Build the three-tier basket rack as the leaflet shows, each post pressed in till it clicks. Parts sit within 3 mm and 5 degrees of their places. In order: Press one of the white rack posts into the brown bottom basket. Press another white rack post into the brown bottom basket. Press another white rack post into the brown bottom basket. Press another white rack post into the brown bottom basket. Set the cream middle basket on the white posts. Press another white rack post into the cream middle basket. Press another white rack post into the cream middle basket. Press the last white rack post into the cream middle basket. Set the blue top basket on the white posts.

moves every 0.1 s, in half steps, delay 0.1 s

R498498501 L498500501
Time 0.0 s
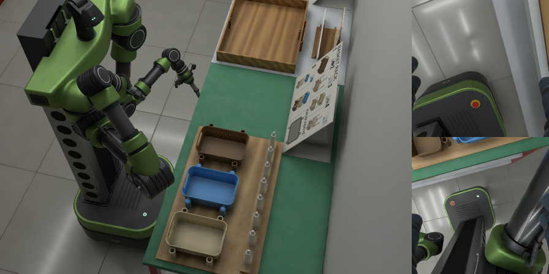C555 R439810492520598495461503408126t500425646i512574647m488574647e460819436 L476964650509599506578497438126t500575645i512426647m488426647e403922592

L498498501
R497492502e501494502 L498492501e500492500
R497484502e501486502 L498484501e500484500
R497474502e501474502 L498474501e500474500
R497466502e501468502 L498468501e500466500
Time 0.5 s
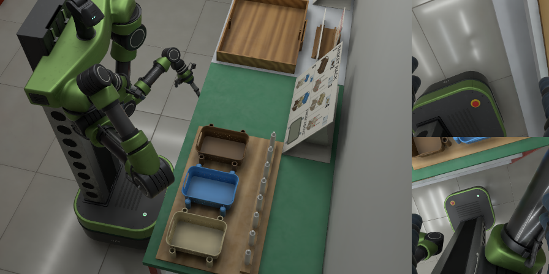C555 R439808492520598495461503408126t500425646i512574647m488574647e459818436 L476962650509599506578497438126t500575645i512426647m488426647e403921592

R498456501e501458502 L498458501e500458500
R498448501e501450502 L500450500e501452502
R498440501e501444502 L500442500e501448502
R497436502e501440502 L500436500e501448502
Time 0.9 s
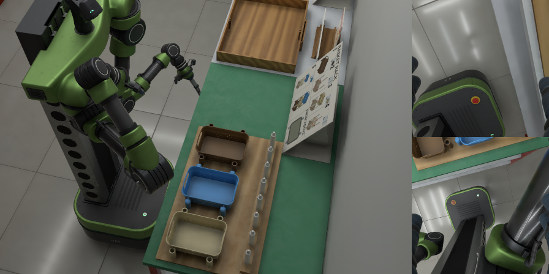C555 R439801492520598495461503408126t500425646i512574647m488574647e459811436 L476955650509599506578497438126t500575645i512426647m488426647e403914592

R497438502e501440502 L498438501e501448502
R497444502e501446502 L498444501e501448502
R498448501e501450502 L498448501e501448502
R498448501e501450502 L500448503e501448502
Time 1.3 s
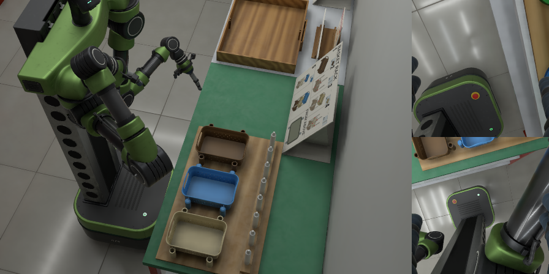C555 R439790492520598495461503408126t500425646i512574647m488574647e459801436 L476945650509599506578497438126t500575645i512426647m488426647e403906593

R498446501e501448502 L500446503e501448502
R497446502e501446502 L498446501e500448500
R497448502e501448502 L498448501e500448500
R497450502e501450502 L498450501e500448500
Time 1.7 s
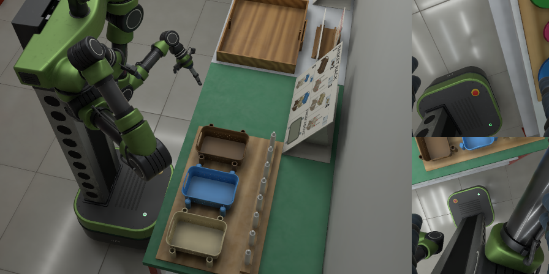C555 R439781492520598495461503408126t500425646i512574647m488574647e459792436 L476936650509599506578497438126t500575645i512426647m488426647e403897593

R497446502e501448502 L498448501e500448500
R498446501e501448502 L498448501e500448500
R497448502e501450502 L498448501e500448500
R497450502e501452502 L498450501e500448500
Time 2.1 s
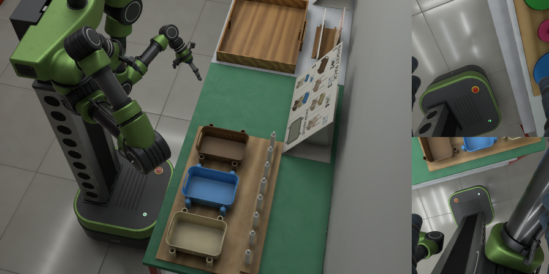C555 R439772492520598495461503408126t500425646i512574647m488574647e459783436 L476927650509599506578497438126t500575645i512426647m488426647e403888593

R497446502e501448502 L498448501e500448500
R498446501e501448502 L498446501e500448500
R498446501e501448502 L498448501e500448500
R497450502e501450502 L498450501e500448500
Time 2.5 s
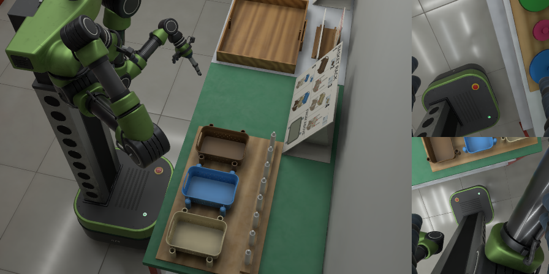C555 R439764492520598495461503408126t500425646i512574647m488574647e459774436 L476918650509599506578497438126t500575645i512426647m488426647e403879593

R497446502e501448502 L498448501e500448500
R497446502e501448502 L498446501e500448500
R497448502e501450502 L498448501e500448500
R497448502e501450502 L498448501e500448500
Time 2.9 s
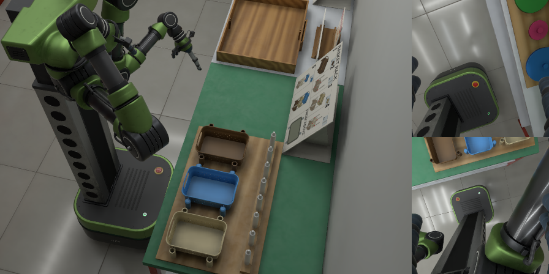C555 R439755492520598495461503408126t500425646i512574647m488574647e459765436 L476909650509599506578497438126t500575645i512426647m488426647e403870593

R497450502e503452500 L498450501e500448500
R498448501e502450503 L498448501e500448500
R498448501e502450503 L498448501e500448500
R498446501e502448503 L498448501e500448500
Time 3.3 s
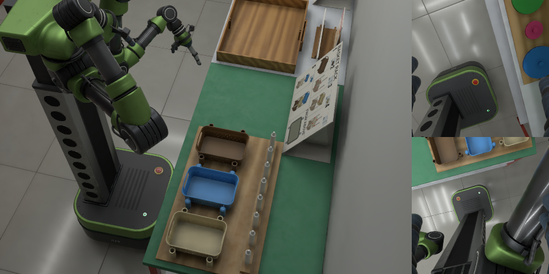C555 R439746492520598495461503408126t500425646i512574647m488574647e459757436 L476901650509599506578497438126t500575645i512426647m488426647e403861593

R497444502e501446502 L498446501e501448502
R497448502e501448502 L498448501e500448500
R497446502e501448502 L498446501e501448502
R497448502e501450502 L498448501e500448500
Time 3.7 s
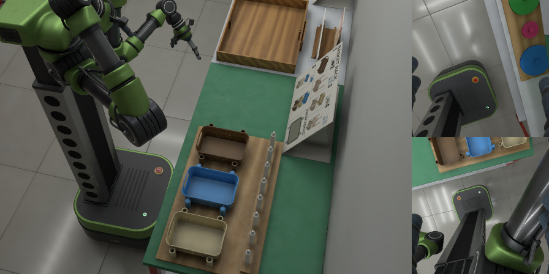C555 R439737492520598495461503408126t500425646i512574647m488574647e459748436 L476892650509599506578497438126t500575645i512426647m488426647e403852593

R497448502e501450502 L498450501e500448500
R497448502e501450502 L500448503e500448500
R497450502e503450500 L498450501e500448500
R497452502e503454500 L498454501e500448500
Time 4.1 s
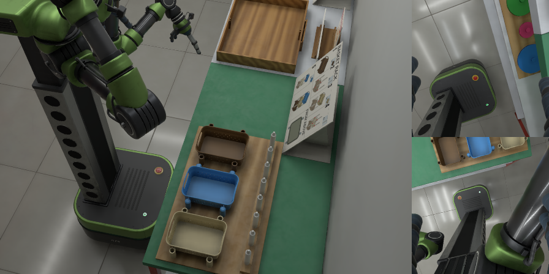C555 R439728492520598495461503408126t500425646i512574647m488574647e459739436 L476883650509599506578497438126t500575645i512426647m488426647e403843593

R497460502e504462502 L498462501e499450498
R497470502e504472502 L498472501e500460500
R497480502 L498480501e500474500
hold
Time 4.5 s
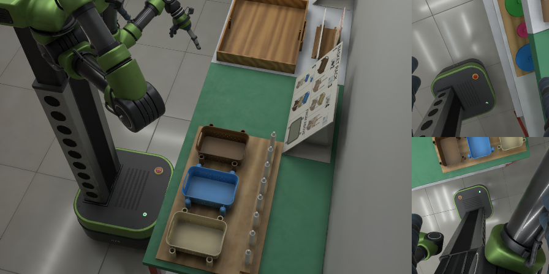C555 R439722492520598495461503408126t500425646i512574647m488574647e459732436 L476877650509599506578497438126t500575645i512426647m488426647e403835592

hold
hold
B500499500
B500492499
B501480497
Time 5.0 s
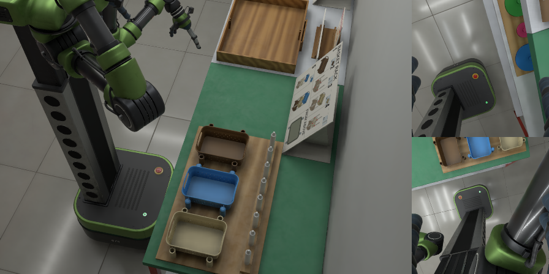C555 R439721492520598495461503408126t500425646i512574647m488574647e459731436 L476876650509599506578497438126t500575645i512426647m488426647e403833592

B501466494
B501455492
B501447491
B501445490
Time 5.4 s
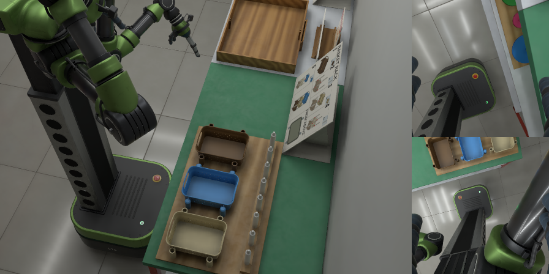C555 R436721478519598494459502409126t500425646i512574647m488574647e454731422 L475876635509599506577497436126t500575645i512426647m488426647e401833580

R496498498 L497498500 B501448491
B501456492
B501467495
B500482497
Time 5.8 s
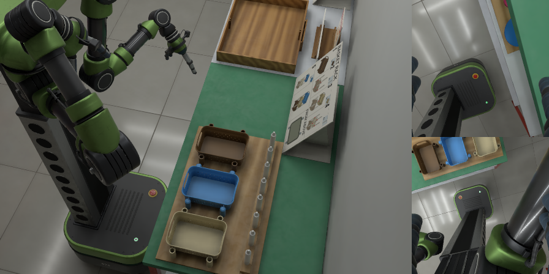C555 R428722453520598494457504410126t500425646i512574647m488574647e448731401 L472875610509599507576497435126t500575645i512426647m488426647e397833559

hold
hold
hold
hold
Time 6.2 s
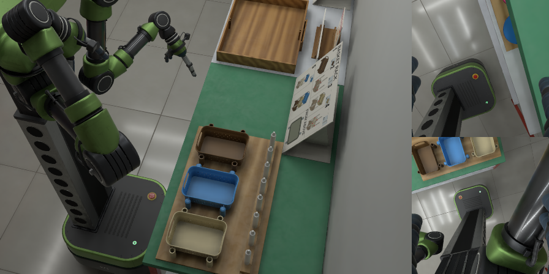C555 R428721454520598494457503410126t500425646i512574647m488574647e447730397 L472876610509599506575497434126t500575645i512426647m488426647e397834555

hold
hold
hold
hold
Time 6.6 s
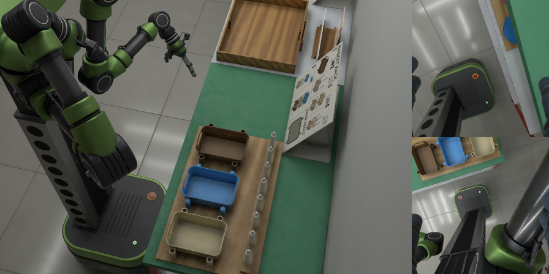C555 R428721452520598494456503410126t500425646i512574647m488574647e446731396 L472876609509599506575497434126t500575645i512426647m488426647e396833555

hold
hold
hold
hold
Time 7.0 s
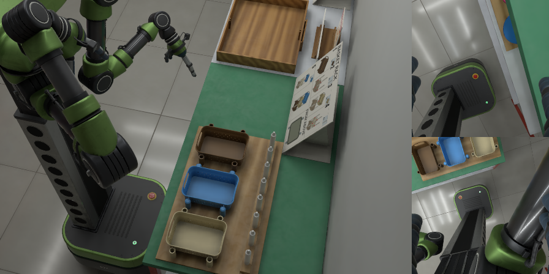C555 R428721453519598494456503410126t500425646i512574647m488574647e446731396 L472876609509599506575497434126t500575645i512426647m488426647e396833554

R520516493510498497500t500504500i500496500m500496500 L511494482500502500500t500496500i500504500m500504500
R547532487523496493500t500512500i500488500m500488500 L527490464502506499500t500488500i500512500m500512500
R575552481535496489500 L547488441502510496500t500488500i500512500m500512500
R593564476541498484500t500511499i500490499m500490499 L560488428502514496500t500489500i500511500m500511500
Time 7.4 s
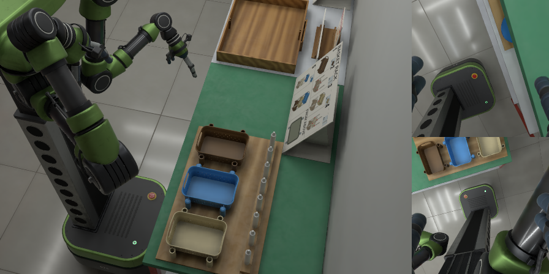C555 R433724452521598501458511410116t500433646i512566647m488566647e446737395 L475875606509599506574497433116t500567646i512434647m488434647e395833555

R603574470543502479500t500511499i500490499m500490499 L566490420502516496500t500489500i500511500m500511500
R605580466540506476500t500511500i500489500m500489500 L568490416500518494500t500489500i500511500m500511500
R604584462536512475500t500512500i500488500m500488500 L568490416502518493500t500489500i500511500m500511500
R601588462530516477500t500513500i500487500m500487500 L568490416502518493500t500489500i500511500m500511500
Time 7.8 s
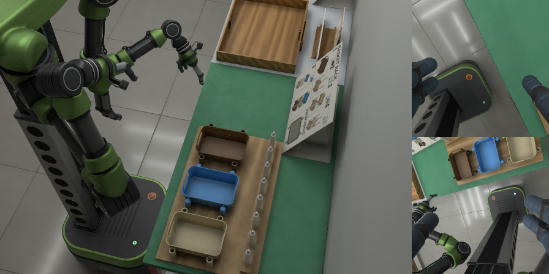C555 R451737446532591525460537416090t500446645i512553646m488553646e442770397 L487873592512599507568497426090t500554646i512447647m488447647e392834562

R597590460524518479500t500512500i500488500m500488500 L568490416502520493500t500489500i500511500m500511500
R594596457519520482500t500512500i500488500m500488500 L568490416502522493500t500489500i500511500m500511500
R590600455510520484500t500512500i500488500m500488500 L568490416501522492500t500489500i500512500m500512500
R586604456505520488500t500512500i500488500m500488500 L568490416501522492500t500488500i500512500m500512500
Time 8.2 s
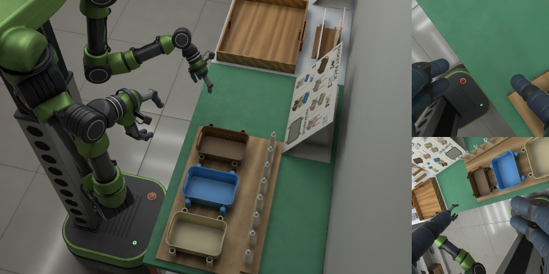C555 R468752439545583534457553427061t500461645i512539647m488539647e434799408 L498872577516598508558497419064t500541646i512460647m488460647e395835570

R580608458499518493500t500511500i500488500m500488500 L567488415501524492500t500488500i500512500m500512500
R577610461496516495500t500507498i500495499m500495499 L567488415502524493500t500496499i500503499m500503499
R577614464492514499500t500503500i500498500m500498500 L565488416502524493500t500487497i500511498m500511498
R575616468487510500500t500506499i500496499m500496499 L567486415502524493500t500497499i500502499m500502499
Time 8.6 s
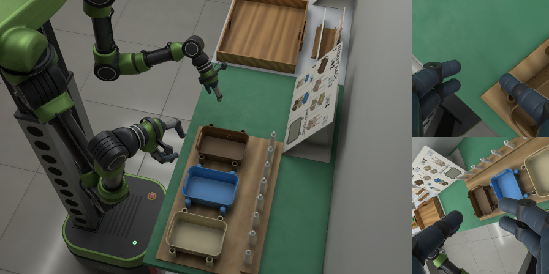C555 R482771432551581530452556432038t500473645i512527646m488527646e427816423 L510870562521597507546496412042t500530645i512471647m488471647e405837574

R576618472483508504500t500515496i500488497m500488497 L565486416502524493500t500487497i500510498m500510498
R574618476482506507500t500503500i500497500m500497500 L567486415502524493500t500502501i500500501m500500501
R578616481479502510500t500496501i500501501m500501501 L565486416502524493500t500494499i500505500m500505500
R581616487478500511500t500492503 L567484415504524492500t500505502i500497501m500497501
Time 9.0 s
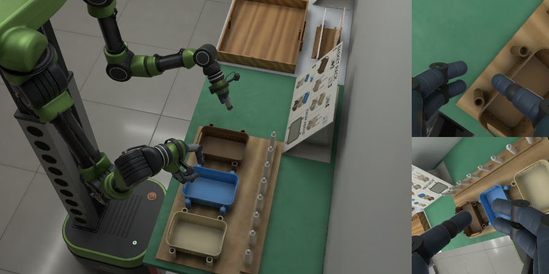C555 R496791427550584521447548430023t500481643i512521645m488521645e423823434 L522868548526597505533496406028t500522644i512477646m488477646e417837574

R583614493476498512500 L564482414504524492500
R585612496476498512500 L564482414502524493500
R588610499476496512500t500499500 L564482414502522493500
R589610500476498512500 L565482416502522493500t500501500
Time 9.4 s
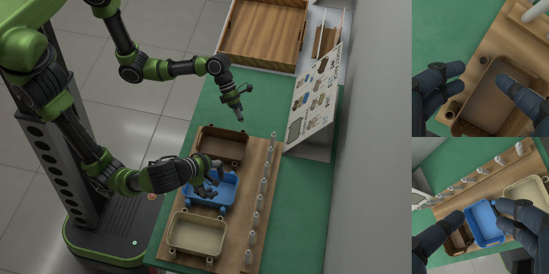C555 R510812424543590510445535424033t500474646i512524646m488524646e423826441 L533865533530595504520497402033t500525645i512475646m488475646e431836571

R591610502476500512500 L564482414502520493500
R588612499476504512500 L564480414502520493500
R583614495475508511500 L564480414500520494500
R576616488475512511500 L562480416502518496500
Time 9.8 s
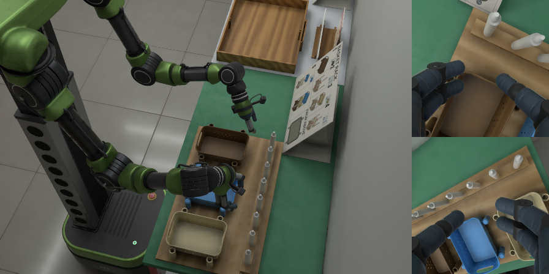C555 R525831424535594498443520420034t500474645i512524646m488524646e428825445 L545863518534594501508499400034t500526645i512475646m488475646e444832564

R563614481475516508500 L557482422502516496500
R549610474475520508500 L551482428502514496500
R531596471478520505500 L542488441
R518576475481516503500 L532492454500508497500
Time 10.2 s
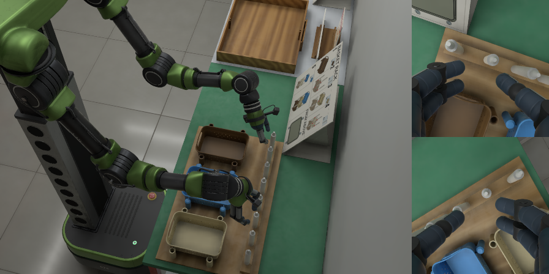C555 R535851420528594482435505424034t500474645i512524646m488524646e431824449 L555860504536593500498500400034t500526645i512475646m488475646e456826557

R507544484 L516496473
R502518493 L507498489
R500502500499502498500
R498498501 L498498501499500498500
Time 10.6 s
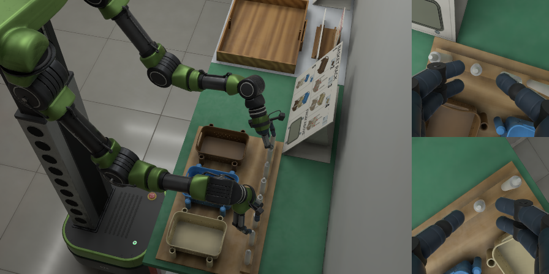C555 R537859416526593475431500428034t500474645i512524646m488524646e431824450 L559859499536593499496500400034t500526645i512475646m488475646e461822553

hold
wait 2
R498496501 L497498503
hold
hold
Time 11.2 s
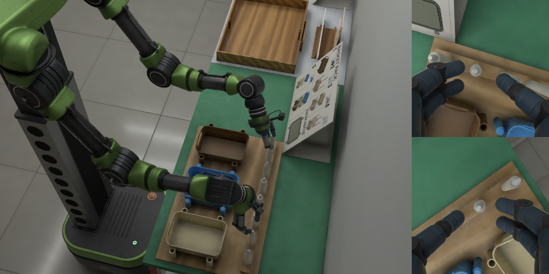C555 R537859416526593475430500428034t500474645i512524646m488524646e431824450 L559859499537593499496500400034t500526645i512475646m488475646e461823553

L497498503
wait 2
R504526502 L501526502
R508554504 L504556502
R511584504 L505584503
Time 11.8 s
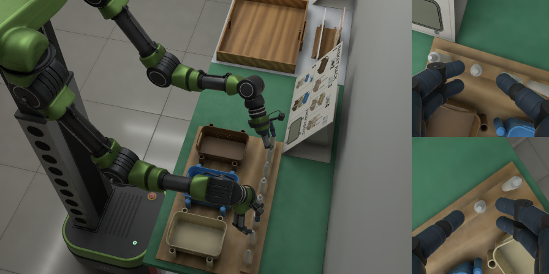C555 R537861416526593475430500428034t500474645i512524646m488524646e431824450 L559861499537593499496500400034t500526645i512475646m488475646e461823554

R508592504t500504500i500496500m500496500 L503592503500498500500t500496500i500503500m500503500
R504586502t500505500 L500584503t500495500i500504500m500504500
R498568501499500498500t500505500i500496500m500496500 L497568503t500495500
R497542503t500505500i500496500m500496500 L498542501t500495500i500504500m500504500
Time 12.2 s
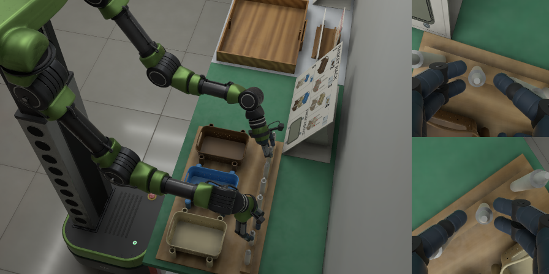C555 R539876417525593475430500428027t500477645i512522646m488522646e431824450 L560876500536593499497500400028t500522645i512478646m488478646e461823554

Rt500505500i500496500m500496500 Lt500495500i500504500m500504500
Rt500505500i500496500m500496500 Lt500495500i500504500m500504500
Rt500505500i500496500m500496500 Lt500495500i500504500m500504500
Rt500505500i500496500m500496500 Lt500495500i500504500m500504500
